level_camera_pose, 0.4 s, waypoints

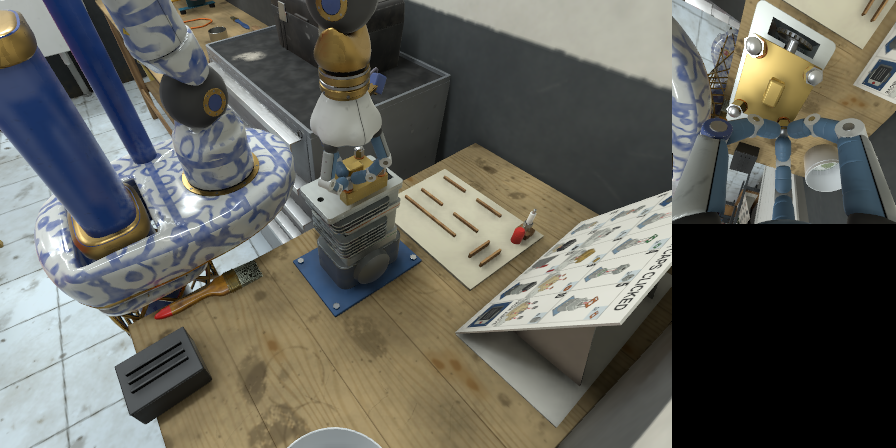R 1 360 419, 0 100 2, 49 1 -87, 9, tips 0 -13 132, 11 6 132, -11 5 132. Base. Camera 622, -3 73 68, 100 4 0
R500590355500600502549501413009t500500500i500500500m500500500 B500500500

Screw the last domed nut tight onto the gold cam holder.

R500590355500600501461501408000t500506496i492495495m508497495
